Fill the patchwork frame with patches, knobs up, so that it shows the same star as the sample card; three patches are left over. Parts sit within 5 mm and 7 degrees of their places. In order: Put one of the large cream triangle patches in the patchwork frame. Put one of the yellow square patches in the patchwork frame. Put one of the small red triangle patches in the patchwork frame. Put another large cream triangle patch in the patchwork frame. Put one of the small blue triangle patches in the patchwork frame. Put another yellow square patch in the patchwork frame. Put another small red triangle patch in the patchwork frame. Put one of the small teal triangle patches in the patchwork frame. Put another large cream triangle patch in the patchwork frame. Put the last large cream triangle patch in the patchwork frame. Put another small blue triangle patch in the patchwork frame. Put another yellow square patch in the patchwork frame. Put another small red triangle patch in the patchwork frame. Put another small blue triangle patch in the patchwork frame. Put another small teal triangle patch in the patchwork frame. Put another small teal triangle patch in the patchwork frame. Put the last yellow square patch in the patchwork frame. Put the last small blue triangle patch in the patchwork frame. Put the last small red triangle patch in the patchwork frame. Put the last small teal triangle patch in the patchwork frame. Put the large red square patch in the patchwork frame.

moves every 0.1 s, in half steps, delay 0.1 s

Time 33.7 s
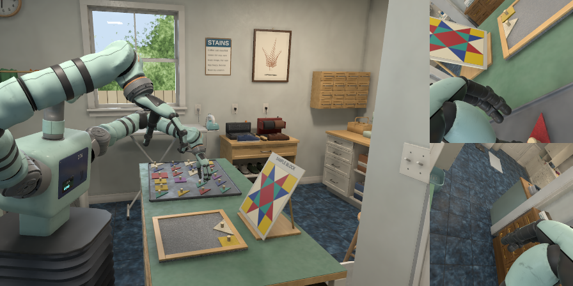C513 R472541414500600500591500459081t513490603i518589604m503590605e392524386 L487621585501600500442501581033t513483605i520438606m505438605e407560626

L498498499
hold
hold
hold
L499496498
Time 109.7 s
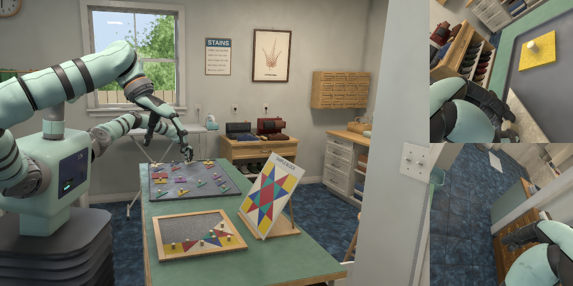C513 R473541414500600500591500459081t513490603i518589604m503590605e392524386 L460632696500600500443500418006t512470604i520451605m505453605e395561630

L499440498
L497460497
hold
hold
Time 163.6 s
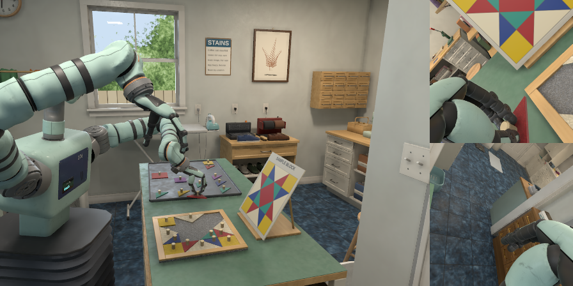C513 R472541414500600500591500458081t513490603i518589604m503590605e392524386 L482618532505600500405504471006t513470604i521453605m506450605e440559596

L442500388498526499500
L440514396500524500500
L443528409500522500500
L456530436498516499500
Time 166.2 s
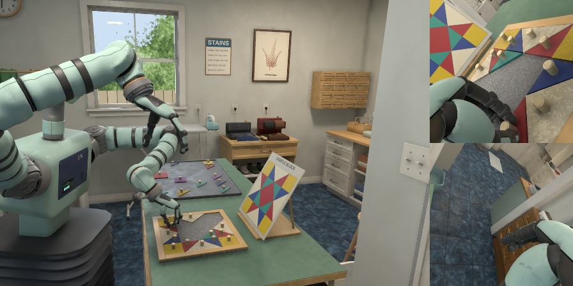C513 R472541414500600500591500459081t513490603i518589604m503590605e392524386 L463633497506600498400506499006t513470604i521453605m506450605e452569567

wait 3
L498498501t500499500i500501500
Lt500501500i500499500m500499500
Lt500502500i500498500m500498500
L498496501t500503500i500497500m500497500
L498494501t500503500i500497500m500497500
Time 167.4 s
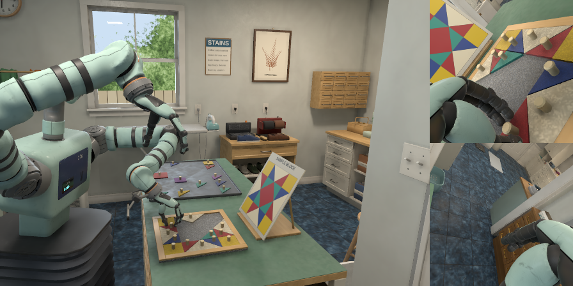C513 R472541414500600500591500459081t513490603i518589604m503590605e392524386 L462632497506600498400506499020t513477605i521445605m506443605e452568568

L507458512500496500500
L519466528500490500500
L539468559500480500500i499500500
L559466585500472500500
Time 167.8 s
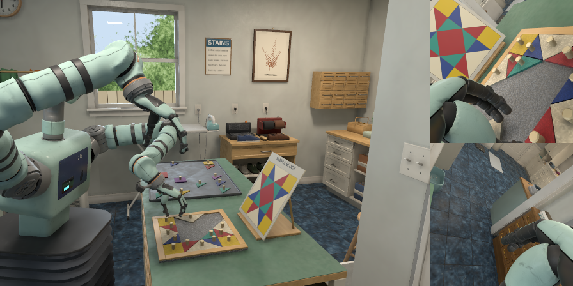C513 R472541413500600501591500459081t513490603i518589604m503590605e392524386 L466623502506600499400506493033t513483604i521438605m506438605e451562571

L567476602500466500500
L567490608502464501500
L564498612502462501500
L559498614500460500500
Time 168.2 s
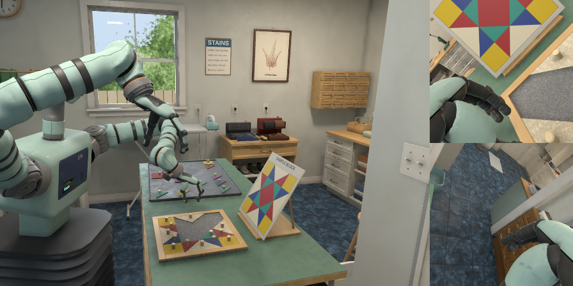C513 R472541414500600500591500459081t513490603i518589604m503590605e392524386 L481620524505600500406505467033t513484604i520438605m506438605e445559586

L555496615500460500500
L550498618500458500500
L544498623502456501500
L537498625502456501500
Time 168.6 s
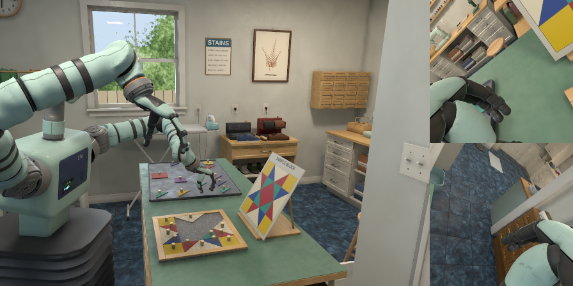C513 R472541414500600500591500459081t513490603i518589604m503590605e392524386 L493620550504600501421504439033t513484604i520438605m506438605e439558599

L529498625500456500500
L520496626500454500500
L512496628500452500500
L503498628502452501500
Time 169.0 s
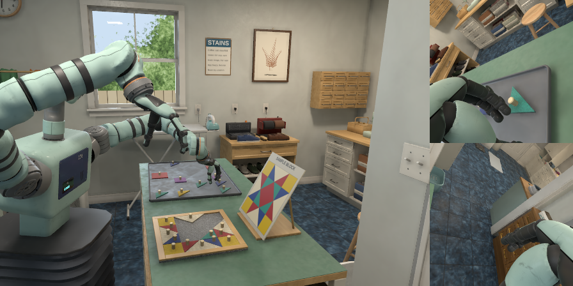C513 R472541414500600500591500459081t513490603i518589604m503590605e392524386 L500620579502600501446503416033t513484604i520438605m506438605e433558607

L495498627502452501500
L485496627501452498500
L475496626501452498500
L465498625500452500500
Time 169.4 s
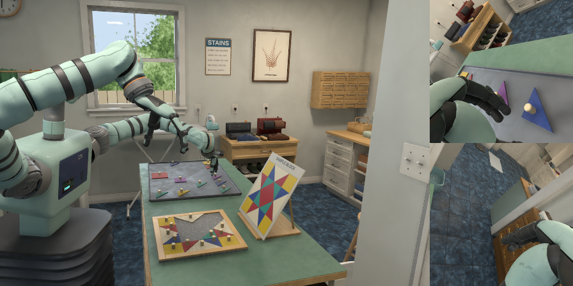C513 R473541414500600500591500459081t513490603i518589604m503590605e392524386 L498620607502600502481502402033t513484604i520438605m506438605e427558613

L456498620500452500500
L448496618502454501500
L441496614500454500500
L432498608500456500500
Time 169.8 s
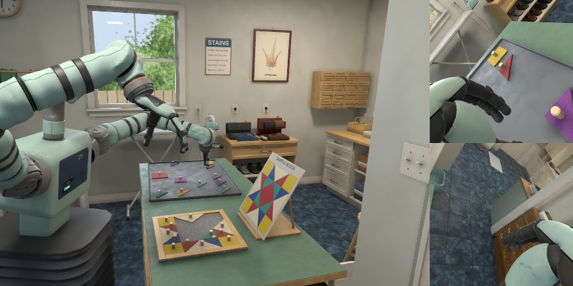C513 R472541414500600500591500459081t513490603i518589604m503590605e392524386 L488620635501600501517501402033t513484604i520438605m506438605e420558618

L425496604500458500500
L421496602500458500500
L416496599500458500500
L411496593500460500500
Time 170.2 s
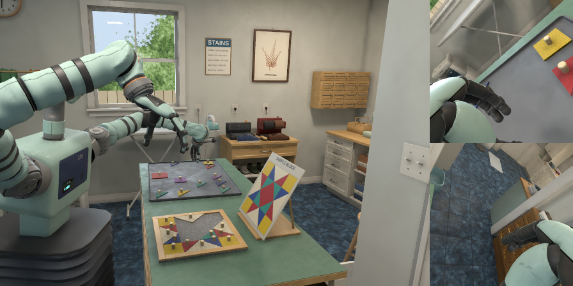C513 R472541414500600500591500459081t513490603i518589604m503590605e392524386 L474620656500600501545500411033t513484604i520438605m506438605e412558623

L409496588500462500500
L405498585500464500500
L402498581500466500500
L407498573500468500500
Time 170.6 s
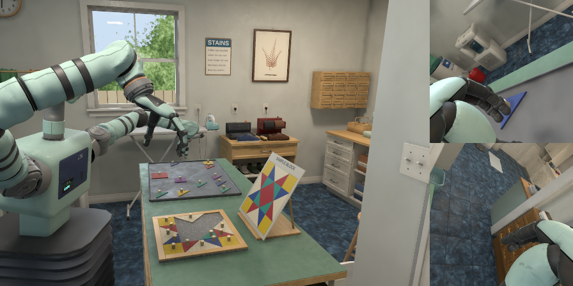C513 R472541414500600500591500459081t513490603i518589604m503590605e392524386 L454620676501600500570499428033t513484604i520438605m506438605e404559627

L429500553502476501500
L455498533502484501500
L477496514
hold
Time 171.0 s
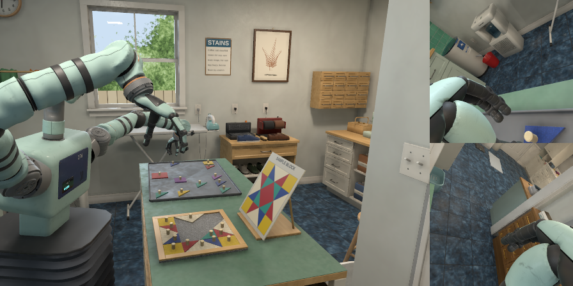C513 R472541414500600500591500458081t513490603i518589604m503590605e392524386 L438621689501600500583499444033t513484604i520438605m506438605e401560628

hold
hold
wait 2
L499496496
hold
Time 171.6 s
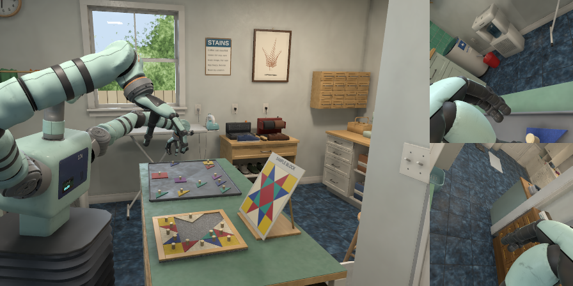C513 R472541414500600500591500459081t513490603i518589604m503590605e392524386 L438621690501600500582500443033t513484604i520438605m506438605e401560628

L497496495
hold
hold
hold
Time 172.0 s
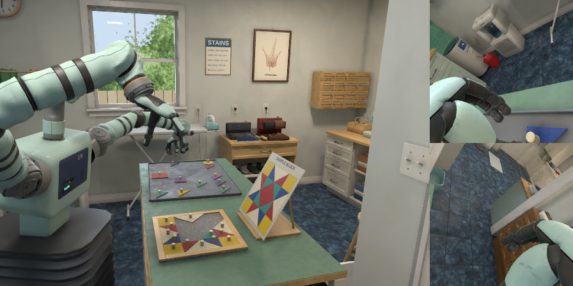C513 R472541414500600500591500459081t513490603i518589604m503590605e392524386 L438621689501600500582500443033t513484604i520438605m506438605e400560628

L499520498t500495500i500505500m499504500
L499542498
L498544499t500495500i500505500m500504500
L498536499500500500500t500496500i500505500m500504500
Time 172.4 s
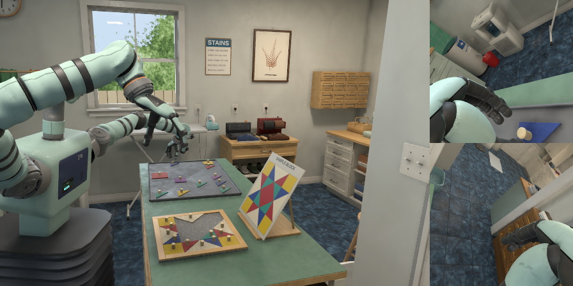C513 R472541414500600500591500459081t513490603i518589604m503590605e392524386 L438627689500600500582500443026t513480604i520442605m505441605e402562628

L498526499t500496500i500505500m500504500
L499516498t500496500i500505500m500504500
L497504497t500496500i500506500m500504500
L497498497t500496500i500505500m500504500
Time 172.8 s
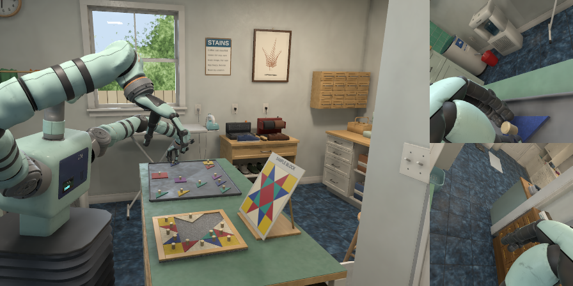C513 R473541414500600500591500459081t513490603i518589604m503590605e392524386 L438633689500600500582500443018t513476604i520447605m505445605e404565628

Lt500496500i500505500m500504500
Lt500496500m500504500
Lt500496500m500504500
L499492498t500499499m501500500
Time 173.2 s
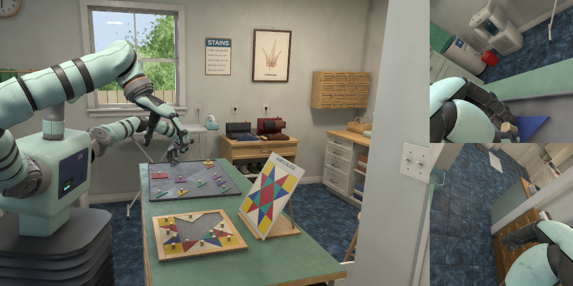C513 R472541414500600500591500459081t513490603i518589604m503590605e392524386 L438633689500600500582500443008t513472605i520453606m505450605e404565628

L499478498t500499499i500502499m500499500
L498462499m500499500
L496446499m500501500
L497442497t500499500i500501500m500501500
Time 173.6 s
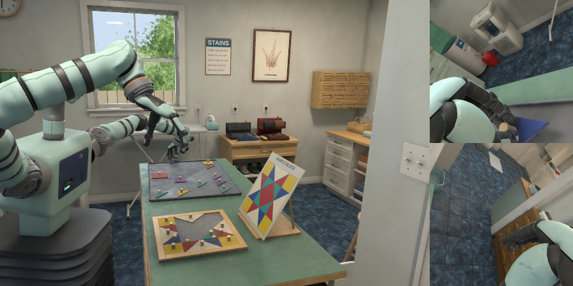C513 R473541414500600500591500458081t513490603i518589604m503590605e392524386 L438628689500600500582500443006t513471604i520454605m505449605e403564628

L497462497
L499486498
hold
L498496499
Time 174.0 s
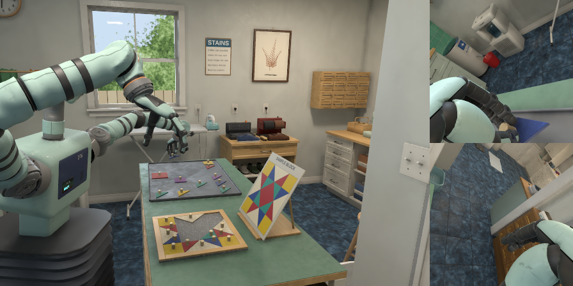C513 R472541414500600500591500458081t513490603i518589604m503590605e392524386 L438622689500600500582500443006t513471604i520455605m506450605e401561628

hold
hold
hold
L497494497
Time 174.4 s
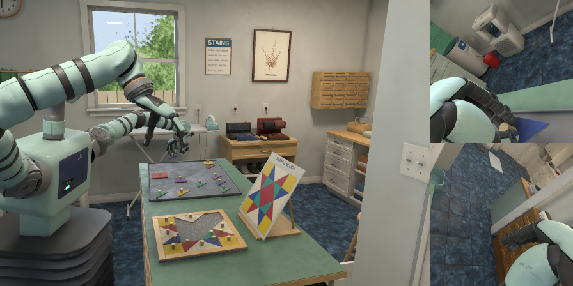C513 R472541414500600500591500459081t513490603i518589604m503590605e392524386 L438622689500600500582500443006t513471604i520455605m506450605e401561628

hold
hold
hold
L508490486500510500500
L519482468500522500500
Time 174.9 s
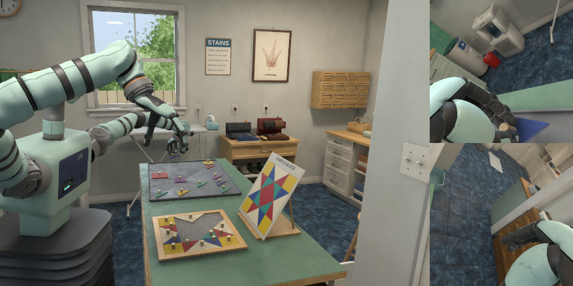C513 R472541414500600500591500458081t513490603i518589604m503590605e392524386 L438622689500600500582500443006t513471604i520455605m506450605e401560628

L536478446500540500500
L550480427499556502500
L552486417499562502500
L554492413500564500500
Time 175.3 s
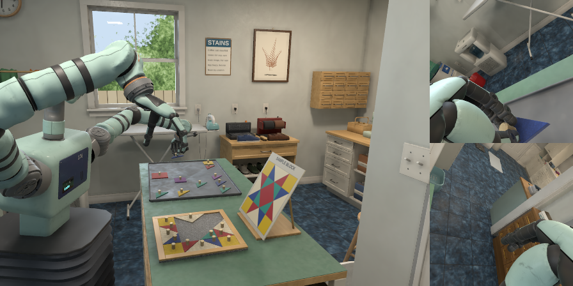C513 R472541414500600500591500458081t513490603i518589604m503590605e392524386 L446618678499600500562501422006t513471604i520455605m506450605e394555629

L552496413500566500500
L550498412498566501500
L548498412498566501500
L544498411500568500500
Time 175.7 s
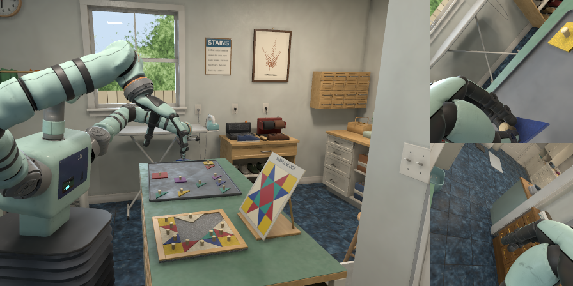C513 R472541414500600500591500458081t513490603i518589604m503590605e392524386 L458618659499600501517502401006t513471604i520455605m506450605e390552630

L540496409500568500500
L536496408498566499500
L534498410498566499500
L532498409500566500500
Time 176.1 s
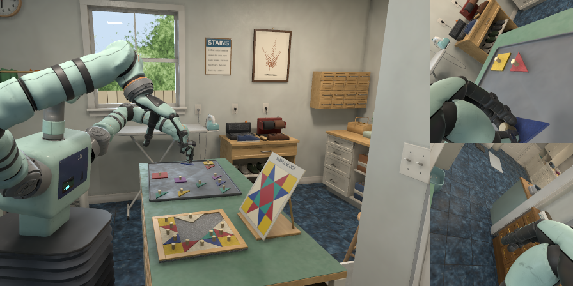C513 R472541414500600500591500458081t513490603i518589604m503590605e392524386 L467618639499600503466502406006t513471604i520455605m506450605e389551629

L530498409500566500500
L526498408500568500500
L524498409500568500500
L520498408500566500500
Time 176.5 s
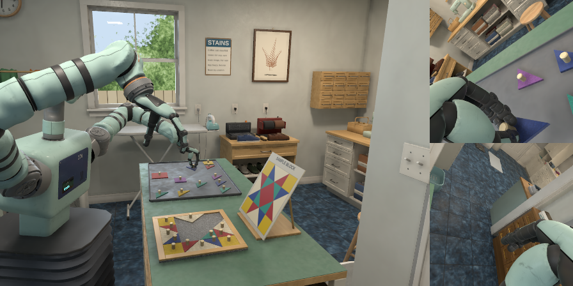C513 R472541414500600500591500458081t513490603i518589604m503590605e392524386 L474618619500600504424503435006t513471604i520455605m506450605e390551629

L518498407498566499500
L516498407498568499500e520498495
L512498408500568500500
L508496405500566500500
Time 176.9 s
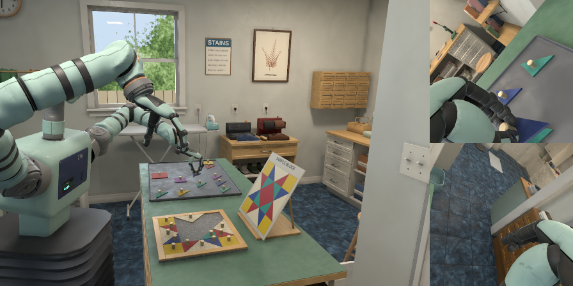C513 R472541414500600500591500458081t513490603i518589604m503590605e392524386 L478618599502600504402503480006t513471604i520455605m506450605e393552629

L506498406498566499500
L504498405499568498500
L502498405499568498500
L500496404498566499500
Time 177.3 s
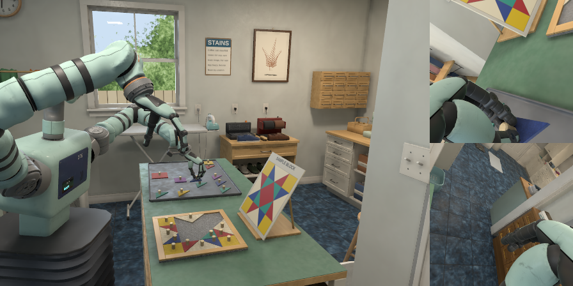C513 R472541414500600500591500458081t513490603i518589604m503590605e392524386 L480618578504600503405503531006t513471604i520455605m506450605e400553627

L496496403498566499500
L492498402498568499500
L490498404498568499500
L488498403498566499500e567518463
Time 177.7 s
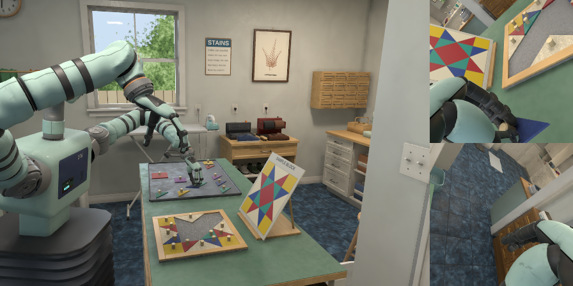C513 R472541414500600500591500458081t513490603i518589604m503590605e392524386 L479618556506600501433503574006t513471604i520455605m506450605e411556623

L484498402498566499500e568522459
L480498401498566499500e570526451
L478498400498566499500
L474500401499566498500
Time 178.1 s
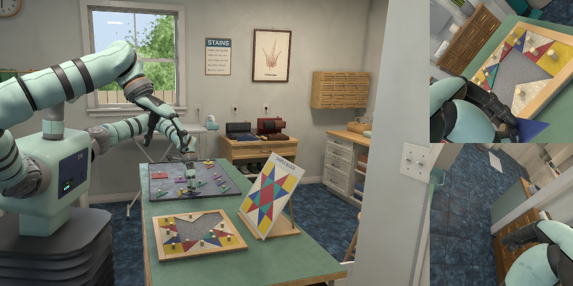C513 R472541414500600500591500458081t513490603i518589604m503590605e392524386 L476618535505600497478504597006t513471604i520455605m506450605e425560614

L471514403498564499500
L473526411498558499500
L479530436498542499500
L484526460498526499500
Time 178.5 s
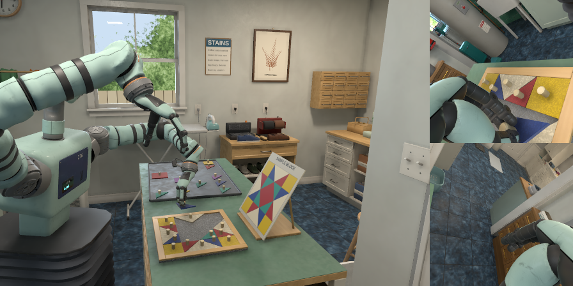C513 R473541414500600500591500458081t513490603i518589604m503590605e392524386 L471621513504600494527505596006t513471604i520455605m506450605e440569599

L490514483498512499500
hold
L498496501501500498500
hold
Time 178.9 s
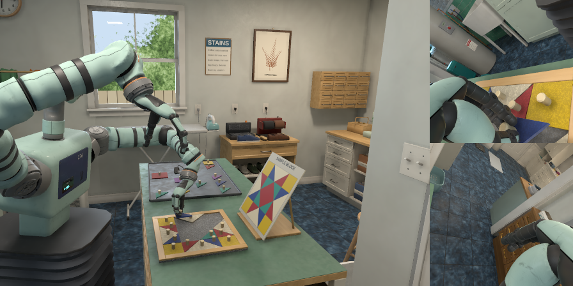C513 R472541414500600500591500459081t513490603i518589604m503590605e392524386 L469625508503600493538506592006t513471604i520455605m506450605e443573594

L498500501
L499516502499500502500
L501528504501500502500e504514493
L499528504e504512493
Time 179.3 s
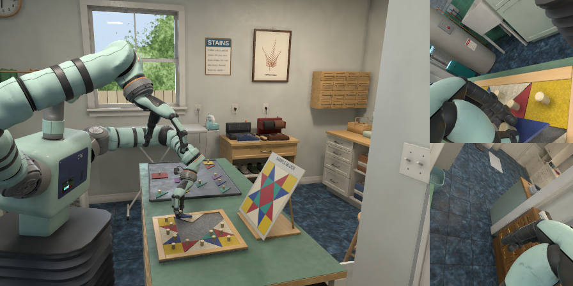C513 R472541414500600500591500458081t513490603i518589604m503590605e392524386 L469626508503600493538505592006t513471604i520455605m506450605e443574593

L498520501e501512496
L497512503500500500500
L495504505
L495500505
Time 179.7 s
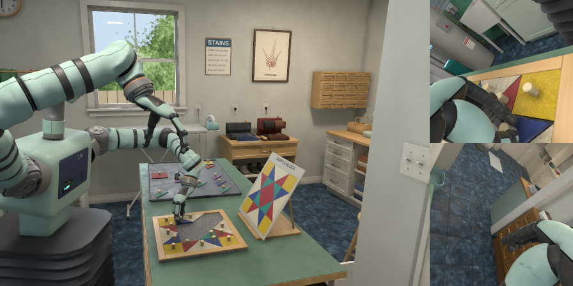C513 R473541414500600500591500459081t513490603i518589604m503590605e392524386 L469632508502600494538505592006t513471604i520455605m506450605e443576593

L495498505
hold
hold
hold
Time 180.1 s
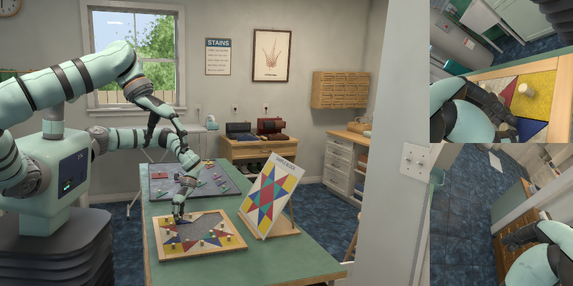C513 R472541414500600500591500459081t513490603i518589604m503590605e392524386 L468633509502600494538505592006t513471604i520455605m506450605e443576594

hold
hold
L499500504
hold
hold
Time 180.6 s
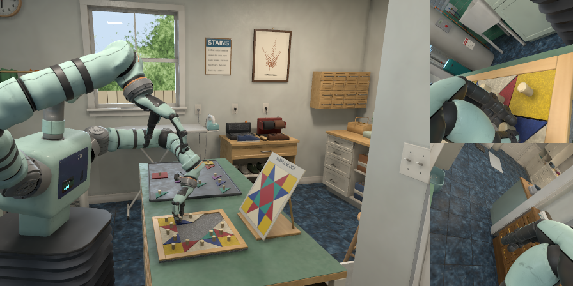C513 R472541414500600500591500459081t513490603i518589604m503590605e392524386 L468633509502600494538505592006t513470604i520455605m506450605e443576594

hold
L498498501t500501500i500499500m500499500
Lt500506501i501493501m500495500
Lt500511501i500486501m500490500
Lt500512500i500486500m500489500
L498496501t500512500i500489500
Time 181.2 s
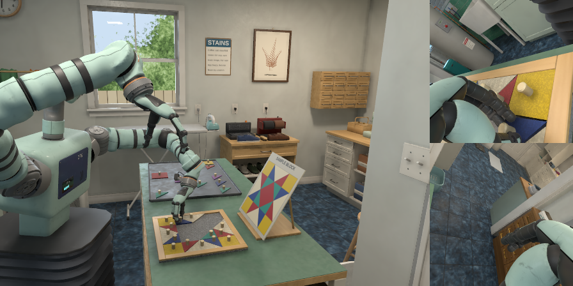C513 R472541414500600500591500459081t513490603i518589604m503590605e392524386 L468633509502600494538505592018t513476605i520446606m506443605e443576594

hold
L498494501i500497500m500499500
L498490501t500501500
L498474501t500499500
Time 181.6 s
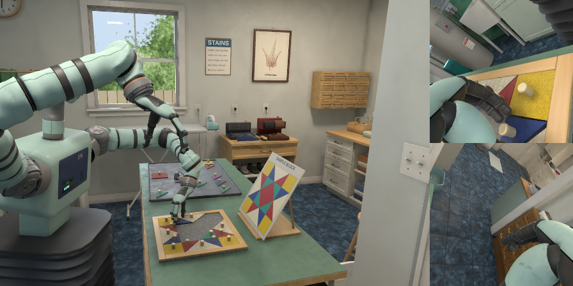C513 R473541414500600500591500459081t513490603i518589604m503590605e392524386 L468633509502600494538505592034t513485604i520438606m506438605e443576594

L499458502
L500460515500496500500
L501468534500488500500
L507466564502474501500
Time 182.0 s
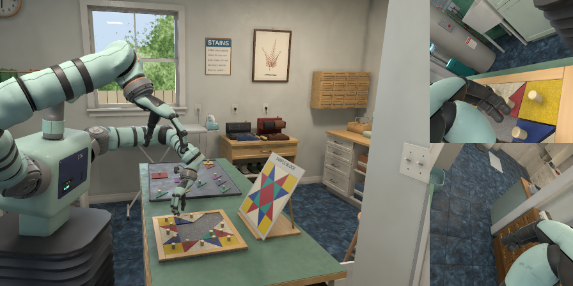C513 R472541414500600500591500459081t513490603i518589604m503590605e392524386 L469625512502600494536505593034t513484604i520438606m506438605e442572596

L509466592501464502500e447462570
L511478609501458502500
L513490616501454502500
L514496618501454502500
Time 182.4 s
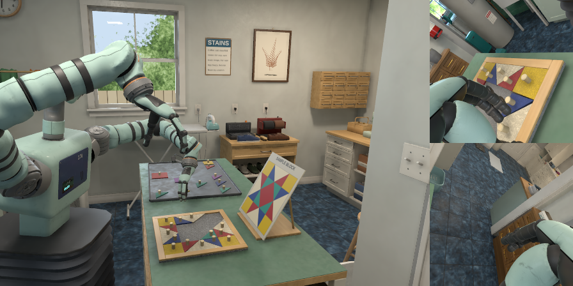C513 R472541414500600500591500459081t513490603i518589604m503590605e392524386 L471620532503600495508504600033t513484604i520438606m506438605e431565610

L515498616504454501500
L515498616504452501500
L513498616501452502500
L513498616501454502500
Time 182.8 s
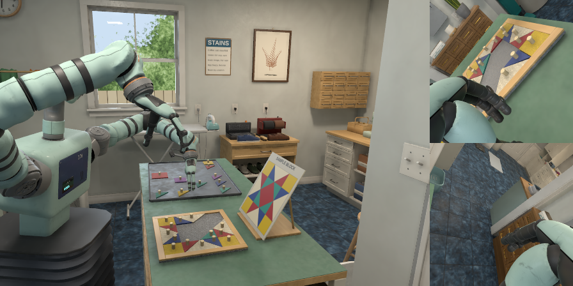C513 R472541414500600500591500459081t513490603i518589604m503590605e392524386 L475620559503600498471503596033t513484604i520438606m506438605e414561623

L515498616503454503500
L515498616503454503500
L515496615502452501500
L512498611502454501500
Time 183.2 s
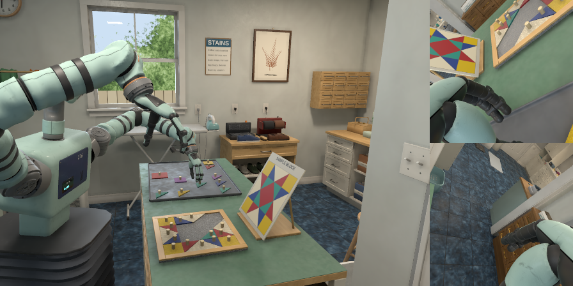C513 R472541414500600500591500459081t513490603i518589604m503590605e392524386 L479620585501600499439501579033t513484604i520438606m506438605e401557628

L512500605501458502500
L509500579501468502500
L505502549502480501500
L502500521502490499500
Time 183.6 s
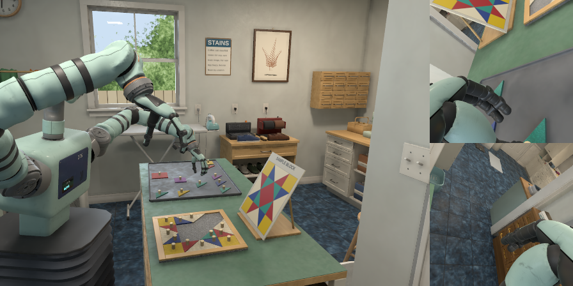C513 R472541414500600500591500459081t513490603i518589604m503590605e392524386 L481621605500600499419500559033t513484604i520438606m506438605e395555629

hold
L499496498500500500500
hold
hold
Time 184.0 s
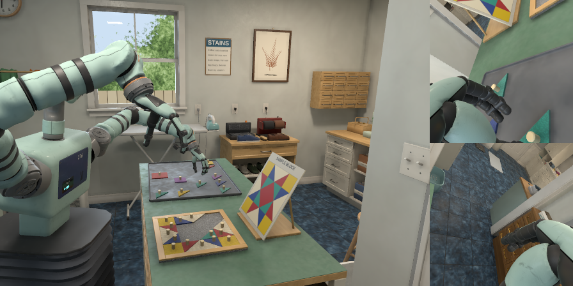C513 R472541414500600500591500459081t513490603i518589604m503590605e392524386 L482621607500600500418500557033t513484604i520438606m506438605e395555629

hold
L496496499
L496508499t500495500i500506500m500505500
L496532499
L496544499i500506500m500505500e515510498
L498540499t500496500i500506500m500505500e518508497
